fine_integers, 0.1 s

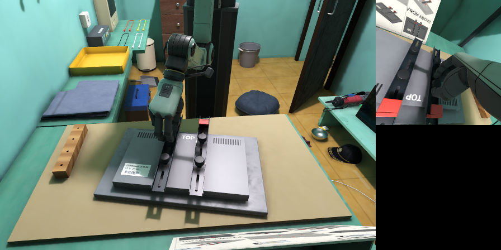R 576 -28 106, 0 0 -100, 97 -23 0, 28, tips 19 33 148, 31 79 149, 7 79 149, -14 51 70. Base. Camera 1128 142 595, -76 -16 -62, -20 98 -1
57571,-2833,10592,-24656,-19463,37,2772,1866,3253,14826,3099,7941,14947,747,7928,14908,-1351,5059,6997,0,0,0

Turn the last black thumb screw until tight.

57595,-2975,10584,-21610,-22802,38,2929,1966,3153,14826,3094,7969,14945,846,8028,14908,-1351,4959,7697,2,2,-4
